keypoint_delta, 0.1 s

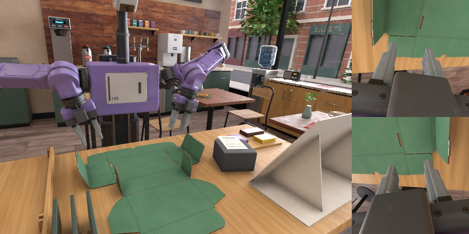R -263 297 632, 26 96 13, -85 29 -44, 42. L 20 297 780, -26 96 -14, -85 -29 -44, 42. Base. Camera 401, 2 31 95, 100 -5 0

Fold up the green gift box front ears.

R493524539477515489474500487 L472525528524515513527500514 B500500500
